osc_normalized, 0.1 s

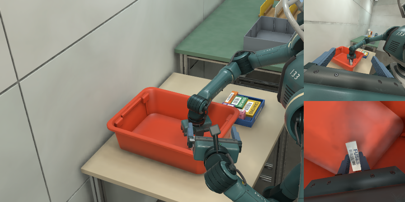R 467 -82 52, 8 -13 -99, -86 -51 0, 27. L 329 323 434, 27 -96 -7, -95 -26 -16, 110. Base. Camera 153 1324 1193, 27 -79 -54, -96 -28 -7

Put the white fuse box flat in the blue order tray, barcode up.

[0.000, -0.012, 0.087, 0.000, 0.000, 0.000, 0.75, 0.000, 0.000, 0.000, 0.000, 0.000, 0.000, -1.00, 0.000, 0.000, 0.000]
